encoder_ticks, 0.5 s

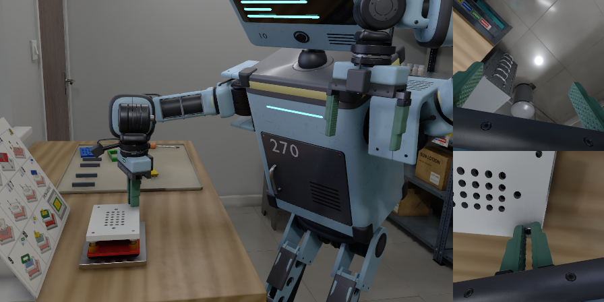R joints 95 48 -72 111 -100 100 73, 465 -233 87, 0 -3 -100, -22 -97 2, 9. L joints 10 128 43 122 -45 89 -129, 332 277 337, 0 0 -100, 0 100 0, 110. Torso joints 442. Base. Camera 994 616 491, -68 -68 -26, -72 70 5
3132,2591,1229,3311,910,3185,2884,9,2165,3504,2534,3441,1534,3064,578,110,442,0,0,2048

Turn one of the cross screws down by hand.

3101,2582,1264,3310,895,3208,3611,0,2163,3504,2532,3443,1532,3062,579,110,443,0,0,2048
